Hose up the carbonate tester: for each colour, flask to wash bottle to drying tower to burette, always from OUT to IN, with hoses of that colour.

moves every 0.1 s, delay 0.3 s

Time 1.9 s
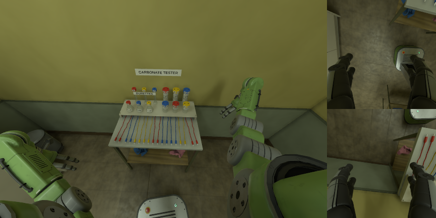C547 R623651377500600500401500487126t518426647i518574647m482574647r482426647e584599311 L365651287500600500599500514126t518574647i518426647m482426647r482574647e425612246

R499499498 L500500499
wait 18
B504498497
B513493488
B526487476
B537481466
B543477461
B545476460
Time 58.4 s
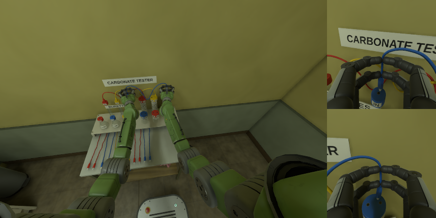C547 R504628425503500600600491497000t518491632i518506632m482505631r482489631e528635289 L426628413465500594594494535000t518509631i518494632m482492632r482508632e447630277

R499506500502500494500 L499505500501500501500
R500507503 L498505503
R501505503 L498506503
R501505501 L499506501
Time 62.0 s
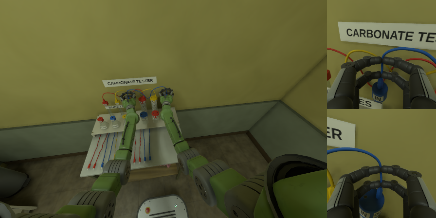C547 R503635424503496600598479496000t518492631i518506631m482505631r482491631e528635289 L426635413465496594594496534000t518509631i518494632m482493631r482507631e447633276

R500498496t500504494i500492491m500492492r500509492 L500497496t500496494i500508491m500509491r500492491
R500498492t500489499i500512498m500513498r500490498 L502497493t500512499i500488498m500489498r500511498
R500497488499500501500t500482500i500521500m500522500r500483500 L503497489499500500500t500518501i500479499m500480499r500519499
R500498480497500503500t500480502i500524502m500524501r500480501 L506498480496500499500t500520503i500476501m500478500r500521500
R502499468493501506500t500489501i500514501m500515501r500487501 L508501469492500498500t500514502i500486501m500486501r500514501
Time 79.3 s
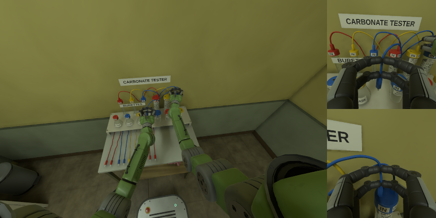C546 R524636430514497599598489486000t518491631i518506632m482506632r482491631e533635295 L467644383490506599599499510000t518509632i518494632m482490632r482506632e452641249

R501509499
R501501500
R500495499
R500494498
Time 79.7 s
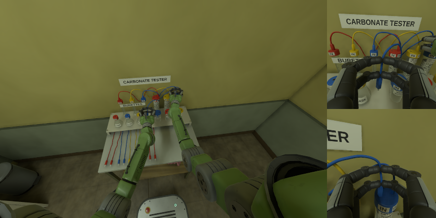C547 R524635430514499599598488486000t518491631i518506632m482506632r482491631e533635294 L467644383490507599599499510000t518509632i518494632m482490632r482506632e452641248

hold
hold
hold
hold
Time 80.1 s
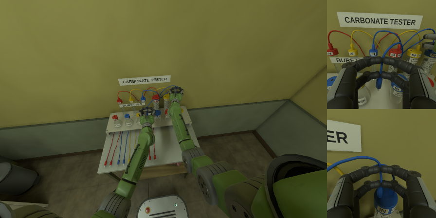C547 R524634428514501599598488486000t518491631i518506632m482506632r482491631e533635290 L467645382490507599599499510000t518509632i518494632m482490632r482506632e451640246

R499497497t500517487i500474479m500475480
R499497495t500510491i500484486m500484487r500516487
R499497491t500495497i500504496m500505496r500498496
R498497485498501501500t500484499i500519499m500520499r500484499
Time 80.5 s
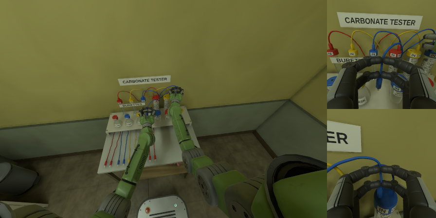C547 R524634428514501599598488486000t518491631i518506632m482505632r482491631e533635290 L467645382490507599599499510000t518509632i518494632m482490632r482506632e451640245

R499496474495501503500t500481501i500523500m500522499r500481499
R501500462491501505500t500482502m500519501r500483501
R506504451489500507500t500493500i500509500m500508500r500492500
R512510443487500508500t500500501i500502500m500502500
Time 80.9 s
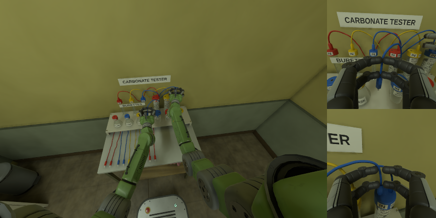C547 R524633422515504599598489486025t518478630i518519630m482519630r482480630e534638285 L467645382490507599599499510000t518509632i518494632m482490632r482506632e451640245

R517519443485500508500t500503500
R520528447483500507500 L501500500
R520540454480500505500 L506500501501501500500
R520548460477501504500 L515500503502502499500
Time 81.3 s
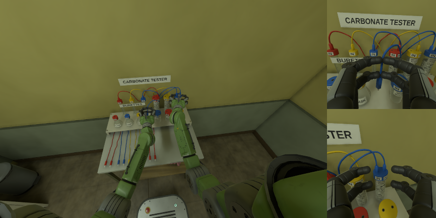C547 R528638401513523596599497487039t518472631i518527630m482527630r482472630e538644268 L467645382490507599599499510000t518509632i518494632m482490632r482506632e451640246

R518551464474501503500r500501501 L530500509503504497500
R515549466472501503500 L542499515504506496500
R512547466470501504500 L542502520504506496500
R510544467470501504500 L532505523503505497500
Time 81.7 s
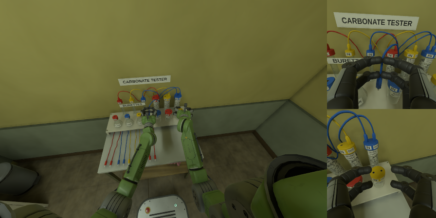C547 R535656384511552585599500487038t518473631i518527630m482527630r482473630e542645258 L474645385493505600600498507000t518509632i518494632m482490632r482506632e453641249

R509538471473501504500 L518506522502503499500
R507530477478501503500 L507506518
R504518485486501502500 L501505512
R501508492493501500500 L500503507
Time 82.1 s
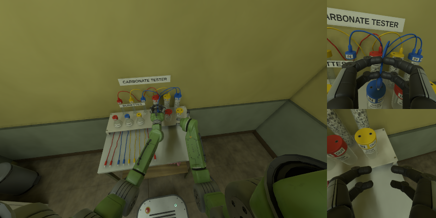C547 R539675370508581558599500487038t518473631i518527630m482527630r482473631e543644259 L487646394499500600600493501000t518509632i518494632m482490632r482506632e458640259

L500501503
hold
L499499500
hold
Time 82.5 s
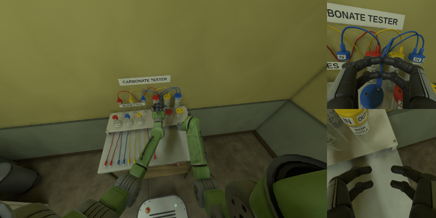C547 R541680366507588547599499486038t518473631i518527630m482527630r482473631e543643261 L488648398500500600600494500000t518509632i518494632m482490632r482506632e460640263

hold
hold
hold
hold
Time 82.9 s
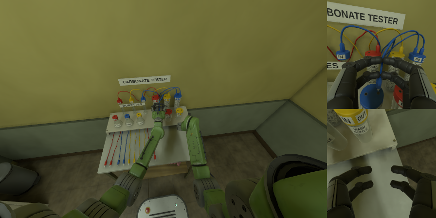C547 R541680366507588547599499486038t518473631i518527630m482527630r482473631e543643262 L488648398500500600600494500000t518509632i518494632m482490632r482506632e460639264

L498500496501500498500
L497501494502500496500
L497504494503500495500
L498505497503500495500
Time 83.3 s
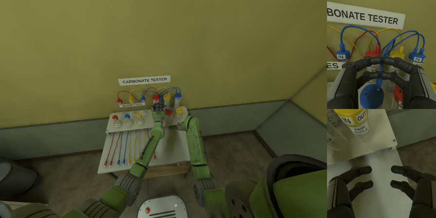C547 R541680366507588547599499486038t518473631i518527630m482527630r482473631e543643262 L488648398500500600600493500000t518509632i518494632m482490632r482506632e460640263

L499506501
L500506503
L500506503
L499506501
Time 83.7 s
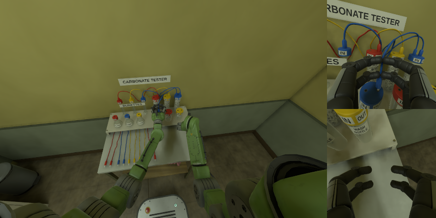C547 R541680366507588547599499486038t518473631i518527630m482527630r482473631e543643262 L487650397500496600599487500000t518509632i518494632m482490632r482506632e459641263

L499505499
L499505497
hold
hold
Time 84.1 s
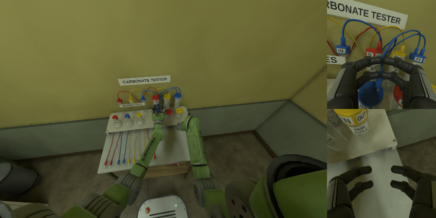C547 R541680366507588547599499486038t518473631i518527630m482527630r482473631e543643262 L487652398500496600599487500000t518509632i518494632m482490632r482506632e460641265

hold
L499512497t501488492i500518488m500518489r500483489
L498519496t501483487i500525480m500525482r500476481
L498523496t500481486i500527478m500526480r500474479
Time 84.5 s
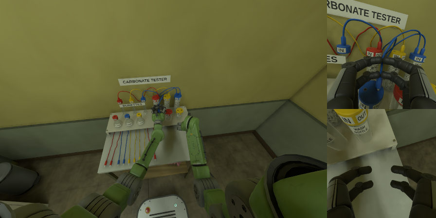C547 R541680366507588547599499486038t518473631i518527630m482527630r482473631e543643262 L487652398500496600599486500000t518509632i518494632m482490632r482506632e460641265

L498526496m500526480
L498528496
L498528496
hold
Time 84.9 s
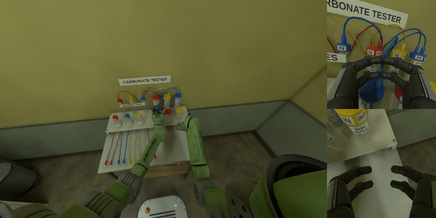C547 R540680367507588547599499486038t518473631i518527630m482527630r482473631e543644263 L487655399500494600599486500000t518509632i518494632m482491631r482506631e460641267

hold
hold
L498517497
L498507498
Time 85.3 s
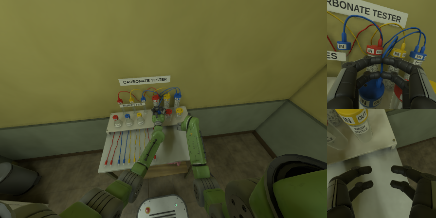C547 R540680367507588547599499486038t518473631i518527630m482527630r482473631e543644264 L487656400500493600599486499000t518509632i518494632m482491631r482506631e460641269

L498500499
L498495498
L498495497
hold
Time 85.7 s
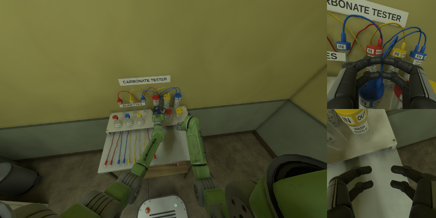C547 R540680366507588547599499486038t518473631i518527630m482527630r482473631e543643262 L487655398500496600599486500000t518509632i518494632m482491631r482506631e460641265

hold
hold
hold
L499498497t500482486i500526478r500475480
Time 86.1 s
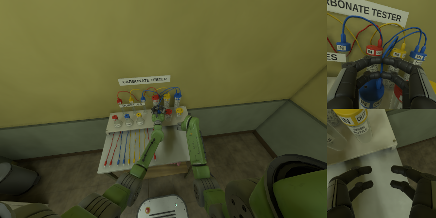C547 R540680366507588547599499486038t518473631i518527630m482527630r482473631e543643261 L487654397500497600599487500000t518509632i518494632m482491631r482506631e459641264

L499498495t500490491i500516486m500516488r500484487
L499498491499500500500t500506498i500496495m500497496r500505496
L498498486498500501500t500517500i500481498m500483499r500520499
L495498477493500503500t500519501i500477499m500480499r500522499
L491499470488500504500
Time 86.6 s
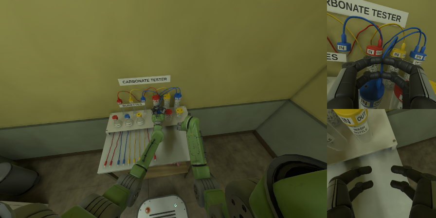C547 R540680365507588547599499486038t518473631i518527630m482527630r482473631e543643261 L487654396500496600599487500000t518509631i518494632m482491631r482506632e459642262

L485501471483501505500t500505501i500491501m500493501r500508501
L480504474479501505500t501500500
R495501498499499500500e500501501 L475506475475500505500t500499499e490480483
R488503494497499501500e498500500 L471508475473499504500i500501500e495490492
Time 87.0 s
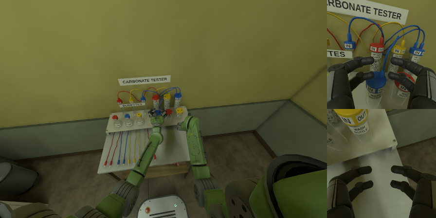C547 R541680366507588547599499486038t518473631i518527630m482527630r482473631e543643262 L485654387500509600600491501038t518528632i518473630m482473630r482527630e455641252

R475506485494497501500 L468514472471498503500
R460511476491495501500 L466522469470497502500
R448513470488493501500 L464528465470495500500
R443514468486493501500 L462534463470493498500
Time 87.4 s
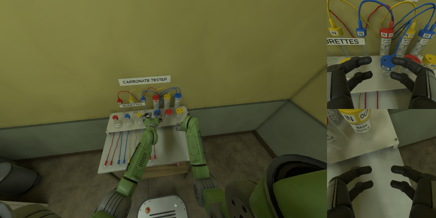C547 R537681364506589545599500487038t518473631i518527630m482527630r482473631e542644262 L474659377498543590600498504039t518527631i518473631m482473631r482528631e451636246

R441515467486493501500 L461537461470493497500
R441516467486493501500 L460536461470494497500
R441516467485492501500 L460532457470496497500
R441515467485492501500 L460527453471498497500
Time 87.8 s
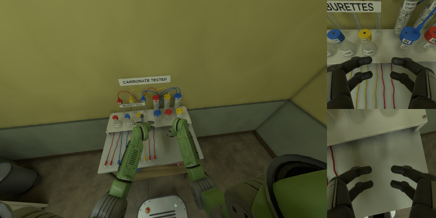C547 R516687352502596529600499496038t518473631i518527630m482527630r482473631e538643262 L459673362493576565599499511038t518527631i518473630m482473631r482528631e449632246

R447514470487493500500 L461524452472499497500
R455512474489494500500e488498508 L462521453473500497500e492477512
R469508482492496500500 L470516462478501498500
R484503491 L480511474485500499500
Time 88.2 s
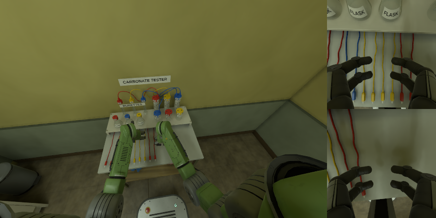C547 R492694337500600509600499507038t518473631i518527630m482527630r482473631e530641267 L443686342496596529599500515038t518527631i518473630m482473631r482528631e446629247

R495501496498500501500 L489506486491500500500
L495502493
hold
hold
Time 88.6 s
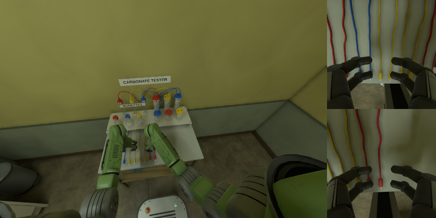C547 R481698331501600500599499512038t518473631i518527630m482527630r482473631e527641269 L433693328500600503599499514038t518527631i518473630m482473631r482528631e445624250

hold
hold
hold
hold
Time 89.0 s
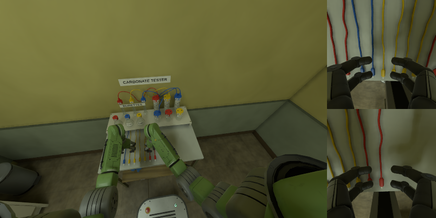C547 R481698331500600500599500512038t518473631i518527630m482527630r482473631e527641269 L432693327500600501599500513038t518527631i518473630m482473631r482528631e444624250

R501499500
L501499500
hold
R501500499
hold
Rt500503500i500497500m500497500r500504500
R500503498500499500500t500505500i500495500m500495500r500505500
R500507497r500505500
R500513496500499500500t500503500i500495501m500495501r500505500
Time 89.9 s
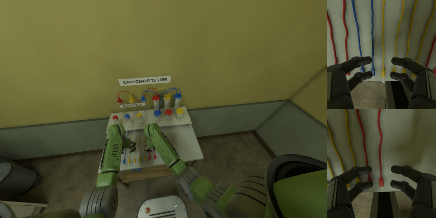C547 R481698331500600500599500512037t518474631i518527630m482527630r482474631e527641269 L432693327500600501599500514038t518527631i518473630m482473631r482528631e444624251

R500517496501498500500t500502500i500495501m500495501r500505500
R500519496t500502500i500495500m500495500r500505500
R501517497t500503500i500494500m500495500r500505500
R501513498500500500500t500503500i500494500m500495500r500505500
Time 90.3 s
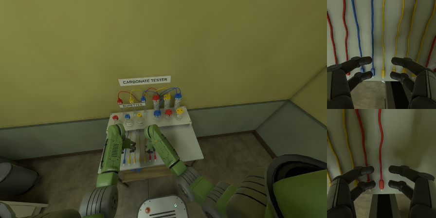C547 R481703330500600500599500514027t518478631i518521631m482521631r482480631e527642268 L432693327500600501599500514038t518527631i518473630m482473631r482528631e444624251

R500508499t500504500i500495500m500495500r500505500
R500504499t500504500i500494500m500495500r500505500
Rt500504500i500495500m500495500r500505500
Rt500504500i500495500m500495500r500505500
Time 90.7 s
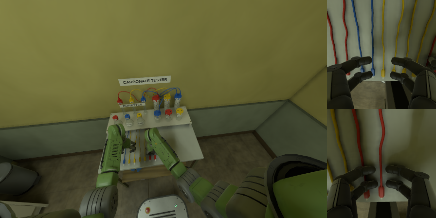C547 R480708330500600500599500514016t518482631i518514631m482515631r482486631e527642268 L432693327500600501599500514038t518527631i518473630m482473631r482528631e444624251

Rt500504500i500495500m500495500r500505500
Rt500504500i500495500m500495500r500505500
Rt500504500i500495500m500495500r500505500
R503500499t500505500i500495500m500495500r500501500
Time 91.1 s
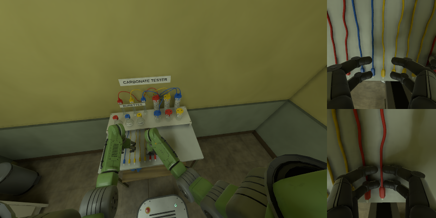C547 R480709330500600500599500514006t518487631i518509631m482509631r482489631e527642268 L432693327500600501599500514038t518527631i518473630m482473631r482528631e444624251

R503497499t500505499i500494499m500494499
R504488500t500506499i500494499m500494499 L501500499
R507478503t500502498i500497498m500495498 L505500499
R518473511t500504497i500494496m500495497r500507497 L517501499
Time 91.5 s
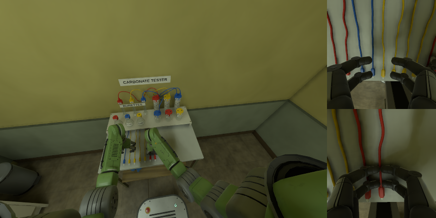C547 R481708330500600500599500514000t518490632i518506632m482507632r482489632e527642268 L432693327500600501599500514038t518527631i518473630m482473631r482528631e444624251

R532473519t500507495i500490493m500492494r500511494 L532502500
R546475528t500508495i500488493m500490493r500512493 L550505501
R554478532 L562506502499501500500
R554480533 L567507503
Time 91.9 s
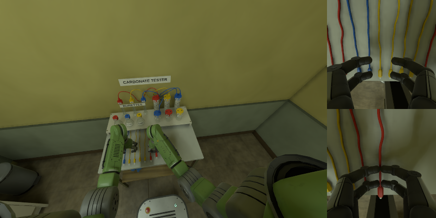C547 R488698334500600500599500514000t518490632i518506632m482506632r482489632e530641269 L439694327500600501599500514038t518527631i518473630m482473631r482528631e446624250

R548482530 L563507502
R533487521 L547505500
R519493511 L530502500
R508496504 L514501499
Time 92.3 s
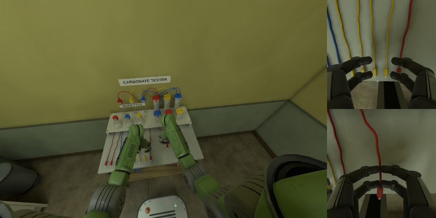C547 R508690347499600500599501514000t518490632i518506632m482505631r482489631e534638275 L464697328499600499599501513038t518527631i518473630m482473631r482528631e451626253

L505500499
hold
hold
hold
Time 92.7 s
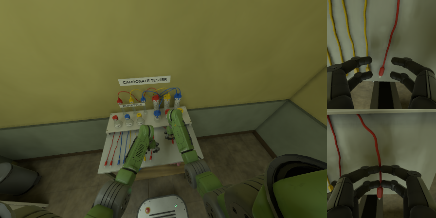C547 R514688351500600500599500514000t518490632i518506632m482505631r482489631e535637277 L472698328499600499599501513038t518527631i518473630m482473631r482528631e453626254

L501503499500503499500t500497500i500503500m500504500r500496500
L503507499500506499500t500495500i500505500m500505500r500495500
L504512499500510500500m500505500r500495500
L505516499501513500500i500505500m500505500r500495500
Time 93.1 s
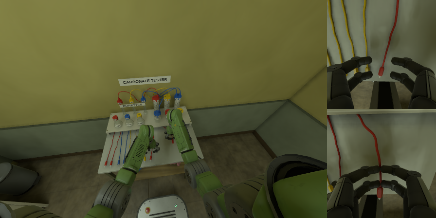C547 R514688351500600500599500514000t518490632i518506632m482505631r482489631e535637277 L473698328500600500599500511037t518527631i518474630m482473631r482527631e453626254

L505518499501511500500t500498500i500505500m500505500r500495500
L503517499501507499500t500498500i500505500m500505500r500495500
L501513499t500497500i500505500m500505500r500495500
L500509500500501500500t500496500i500505500m500505500r500495500
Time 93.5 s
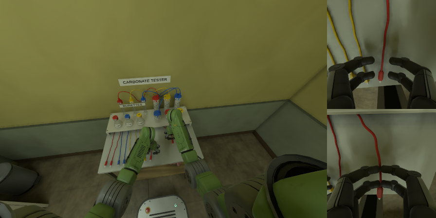C547 R514688351500600500599500514000t518490632i518506632m482505631r482489631e535637277 L475705328500600500600500496027t518522631i518479630m482480631r482521631e454628255

Lt500496500i500505500m500505500r500495500
L500502499t500496500i500505500m500505500r500495500
Lt500496500i500505500m500505500r500495500
Lt500496500i500505500m500505500r500495500
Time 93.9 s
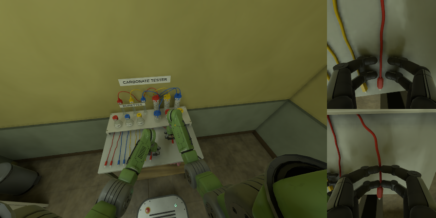C547 R514688351500600500599500514000t518490632i518506632m482505631r482489631e535637277 L475709329500600500600500493017t518518630i518485630m482485630r482515631e454629257

Lt500496500i500504500m500505500r500495500
Lt500496500i500504500m500504500r500495500
L499500498t500496500i500504500m500505500r500495500
L499496498t500496500i500504500m500505500
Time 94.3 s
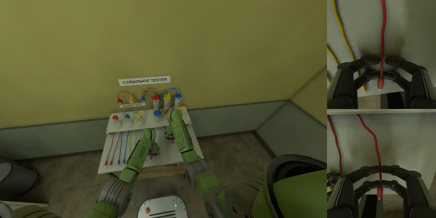C547 R514688351500600500599500514000t518490632i518506632m482505631r482489631e535637277 L475709329500600500600500493006t518513630i518491630m482491630r482510630e454629257

L499487499t500496501i500505501m500501500r500499500
L499475502501500500500t500495500i500505500m500500499
R500497500502500500500 L497464508502499500500t500494499i500506499
R498495502505501500500 L494457516504499500500t500498498i500504497m500504498r500496498
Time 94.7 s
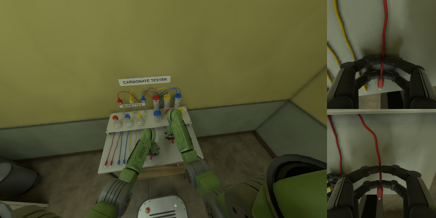C547 R514688351500600500599500514000t518490632i518506632m482505631r482489631e535637277 L475706329500600500600500493001t518510631i518493631m482491632r482509632e454629256

R494489507511502501500 L488457524511496499500t500496496i500508495m500508496r500493496
R490483513517503501500 L482461530518494499500t500493494i500511492m500511494r500490494e494495492
R487478518523504501500e500506492 L477466533523492500500i500511493m500511494r500489494e493500485
R485475520527505501500e500508478 L474468535526491501500
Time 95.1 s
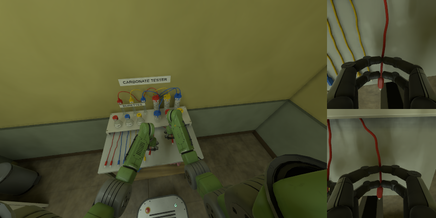C547 R513686352500600508599499513000t518490632i518506632m482505631r482489631e535638275 L472691335501600508600499495000t518509632i518494632m482491631r482509631e453625255

R484473521529505501500 L473470535528490502500
R484473521529504501500 L474472534529490503500
R482471524529504500500 L473472532528491504500
R481469526528504499500 L472472529527491504500
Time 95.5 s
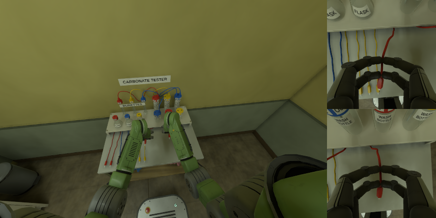C547 R507676362500591542600497506000t518490632i518506632m482505631r482489631e535641267 L462676351497591541600500508000t518509632i518494632m482492631r482508631e450625249

R479463531526503499500 L469471523526491505500
R477458535525503499500 L466472515525491506500
R475454538524503498500 L465472511524492506500
R474453539523503498500 L465472510523492507500
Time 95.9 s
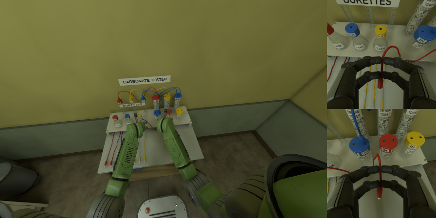C547 R499662374504568573600495499000t518490632i518506632m482505631r482489631e533642265 L450664364485569571598500521000t518509632i518494632m482492631r482508631e448630244

R475454539523503497500 L466473509522491507500
R477457540523503497500 L468475509521492508500
R479465541521502497500 L472480509518494507500
R482475543519500497500 L478487508515496506500
